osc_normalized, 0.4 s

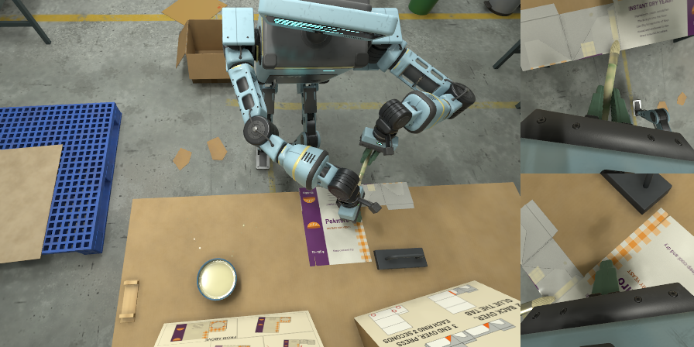R 670 138 777, 26 46 -85, 88 -48 1, 0. L 471 198 814, 23 -10 -97, -40 -92 0, 14. Base. Camera 918 -244 1679, -43 6 -90, 6 100 4

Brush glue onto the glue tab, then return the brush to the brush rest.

[0.000, 0.000, 0.000, 0.000, 0.000, 0.000, 1.00, 0.180, 0.002, -0.001, 0.000, 0.000, 0.000, 1.00, 0.000, 0.000, 0.000]
